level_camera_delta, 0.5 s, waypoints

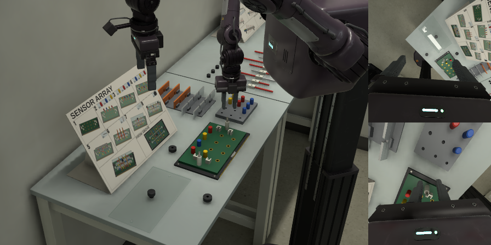R 176 1021 1616, 0 100 0, 99 0 11, 30. L -97 631 1147, 0 100 0, -30 0 95, 110. Base. Camera 1967, 0 56 83, 100 0 0

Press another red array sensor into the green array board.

R545509604500469500500 L500500500 B500500500
